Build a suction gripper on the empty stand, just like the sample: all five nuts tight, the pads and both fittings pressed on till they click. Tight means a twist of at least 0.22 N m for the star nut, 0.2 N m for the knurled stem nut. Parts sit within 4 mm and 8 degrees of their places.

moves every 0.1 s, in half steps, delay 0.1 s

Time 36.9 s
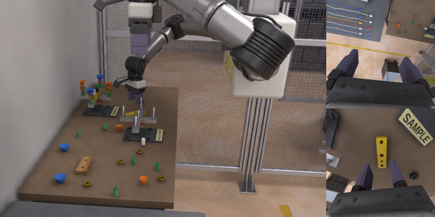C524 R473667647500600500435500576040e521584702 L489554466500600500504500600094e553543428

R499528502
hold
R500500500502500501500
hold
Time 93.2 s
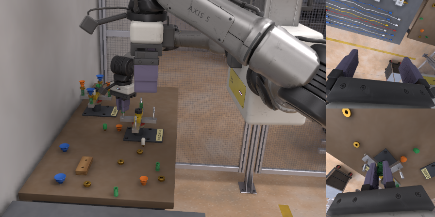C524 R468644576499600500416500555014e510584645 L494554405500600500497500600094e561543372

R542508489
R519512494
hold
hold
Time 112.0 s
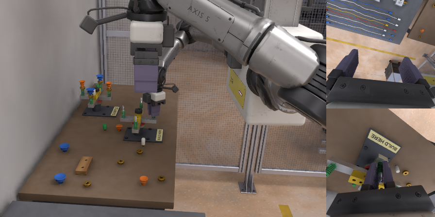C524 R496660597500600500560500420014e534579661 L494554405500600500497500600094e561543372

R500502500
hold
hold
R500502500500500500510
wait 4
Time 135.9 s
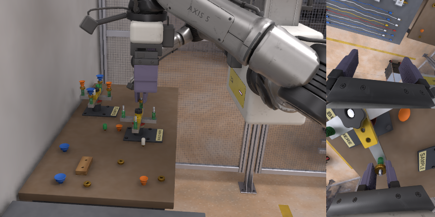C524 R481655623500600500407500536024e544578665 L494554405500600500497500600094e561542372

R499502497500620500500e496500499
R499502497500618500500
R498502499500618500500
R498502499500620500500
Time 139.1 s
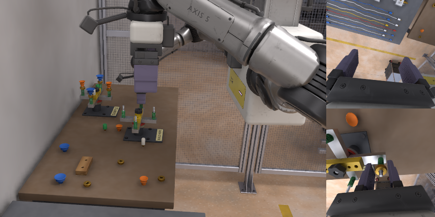C524 R481655623500600500486500599031e544578665 L494554405500600500497500600094e561543372

R500500500500382500500
R498500499498380499500
R500500500498380499500
R500500500500382500500
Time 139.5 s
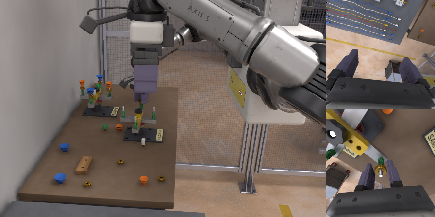C524 R481655623500600500414500552031e544578665 L494554405500600500497500600094e561542372

R500500500500382500500e497492501
R500500500500380500500
R499498502499380502500
R502500501500382500500
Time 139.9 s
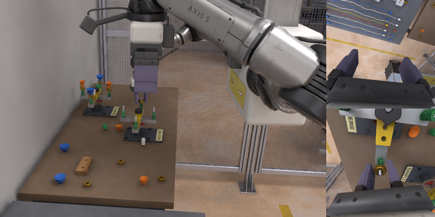C524 R481655623500600500406500466031e543577665 L494554405500600500497500600094e561543372

R500500500500382500500
R498500499500380500500
R500500500500380500500e494496498
R502502501500382500500
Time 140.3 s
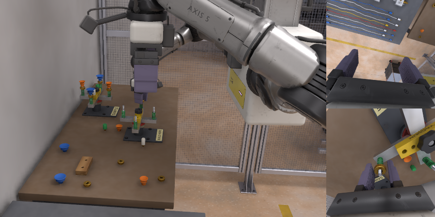C524 R481655623500600500466500406031e544577665 L494554405500600500497500600094e561543372

R500500500500390500469
R500500500500430500500
R500500500500474500500
R500500500500496500500
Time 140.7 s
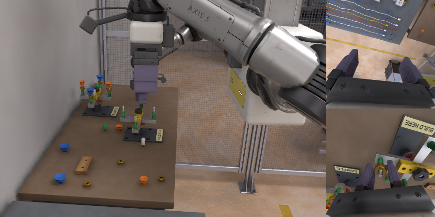C524 R481655623500600500538500408031e544577665 L494554405500600500497500600094e561543372

hold
hold
hold
hold
R500500500500550500500
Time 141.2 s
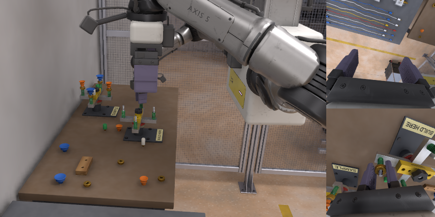C524 R481655623500600500540500408024e544577665 L494554405500600500497500600094e561543372

R500500500500598500500
R500500500500618500500e496498499
R500500500500618500500
R501500498500620500500
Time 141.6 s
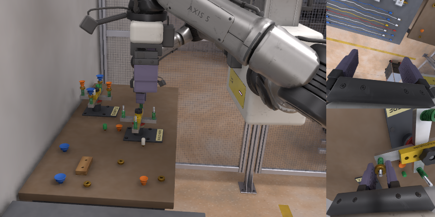C524 R481655623500600500473500404024e544577665 L494554405500600500497500600094e561542372

R501500498500620500500
R501500498500618500500
R501500498500618500500e498500499
R501500498500620500500
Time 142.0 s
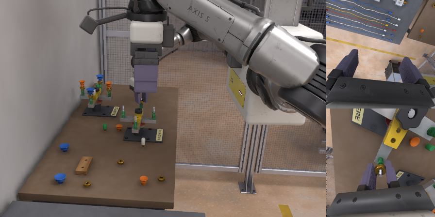C524 R481655623500600500408500460024e544578665 L494554405500600500497500600094e561543372

R501500498500620500500
R499500497500618500500
R499500497498618499500e496500499
R499500497498620499500
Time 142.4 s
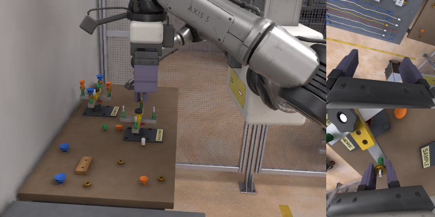C524 R481655623500600500411500546024e544578665 L494554405500600500497500600094e561543372

R499500497500620500500
R499500497500620500500
R498500499500618500500e496500499
R498500499500618500500
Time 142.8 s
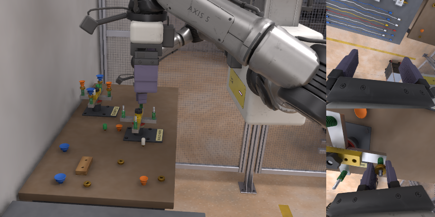C524 R481655623500600500479500598024e544578665 L495554405500600500497500600094e561543372

R498500499500618500500
R498500499500620500500
R498500499500620500500e498500499
R498500499500618500500
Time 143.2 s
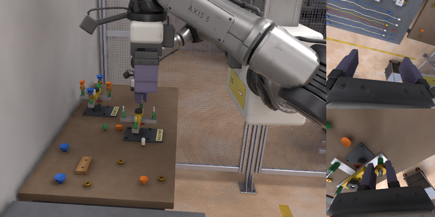C524 R481655623500600500563500578024e544579665 L495554405500600500497500600094e561543372

R498500499500618500500
R498500499500620500500
R500500500500620500500e498498499
R500500500500620500500
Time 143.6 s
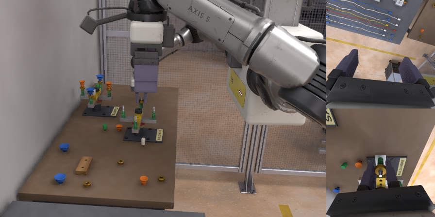C524 R481655623500600500600500501024e544579665 L495554405500600500497500600094e561543372

R500500500500612500510
R500500500500570500507
hold
hold
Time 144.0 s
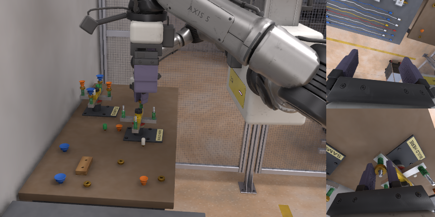C524 R481655623500600500580500441032e544579665 L494554405500600500497500600094e561542372

R500500500500492500500
R500500500500454500500
R500500500500414500500
R500500500500394500500
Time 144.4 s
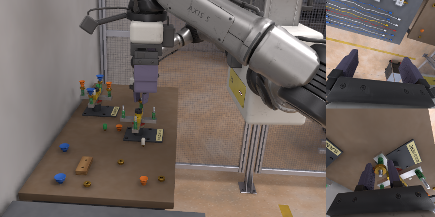C524 R481655623500600500592500460031e544579665 L494554405500600500497500600094e561542372

R500500500500392500500e497492501
R500500500500390500500
R498498499500390500500
R502500501500390500500
